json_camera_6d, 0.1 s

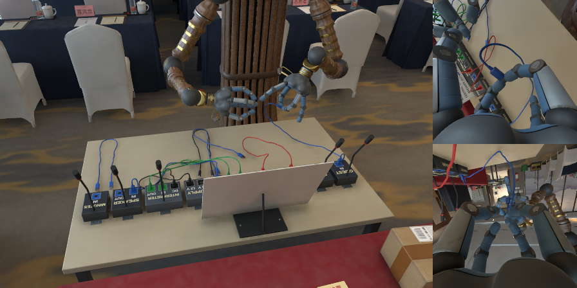R 162 -178 1497, 98 10 19, 10 -99 3, 38, tips 0 -29 179, 29 0 179, 0 28 179, -29 0 179. L 304 -161 1539, -51 82 27, -24 -43 87, 5, tips 0 12 161, 116 0 177, 0 -13 160, -115 0 177. Base. Camera 965, 0 -80 -60
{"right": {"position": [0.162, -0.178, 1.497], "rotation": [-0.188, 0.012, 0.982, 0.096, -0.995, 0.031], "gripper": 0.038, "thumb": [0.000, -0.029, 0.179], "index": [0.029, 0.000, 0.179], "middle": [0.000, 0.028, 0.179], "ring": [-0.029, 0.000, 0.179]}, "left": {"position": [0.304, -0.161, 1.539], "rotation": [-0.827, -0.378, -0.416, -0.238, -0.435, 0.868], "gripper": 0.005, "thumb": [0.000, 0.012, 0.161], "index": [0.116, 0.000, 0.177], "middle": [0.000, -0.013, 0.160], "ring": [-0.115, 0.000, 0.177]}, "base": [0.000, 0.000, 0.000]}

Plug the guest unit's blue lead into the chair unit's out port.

{"right": {"position": [0.197, -0.182, 1.508], "rotation": [-0.127, 0.006, 0.992, 0.015, -1.000, 0.008], "gripper": 0.038, "thumb": [0.000, -0.030, 0.179], "index": [0.028, 0.000, 0.179], "middle": [0.000, 0.029, 0.179], "ring": [-0.029, 0.000, 0.179]}, "left": {"position": [0.303, -0.163, 1.537], "rotation": [-0.806, -0.365, -0.467, -0.285, -0.453, 0.845], "gripper": 0.000, "thumb": [0.000, -0.002, 0.149], "index": [0.116, 0.000, 0.177], "middle": [0.000, 0.009, 0.142], "ring": [-0.115, 0.000, 0.177]}, "base": [0.000, 0.000, 0.000]}
